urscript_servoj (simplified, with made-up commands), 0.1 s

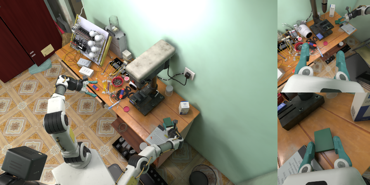R joints -30 88 -43 48 -60 -61 -109, 650 88 704, 32 78 -54, 92 -38 -1, 48. L joints 60 6 -8 112 -124 -76 -131, 334 444 999, 72 -34 -61, -56 -80 -23, 72. Torso joints 516. Camera 215 -272 2056, 26 44 -86, 82 -56 -4
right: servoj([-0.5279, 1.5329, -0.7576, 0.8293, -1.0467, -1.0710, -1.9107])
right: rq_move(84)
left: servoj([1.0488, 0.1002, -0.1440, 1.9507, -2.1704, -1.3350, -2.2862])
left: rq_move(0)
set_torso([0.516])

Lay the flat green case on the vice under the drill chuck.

right: servoj([-0.5307, 1.5252, -0.7589, 0.8398, -1.0478, -1.0746, -1.9121])
right: rq_move(106)
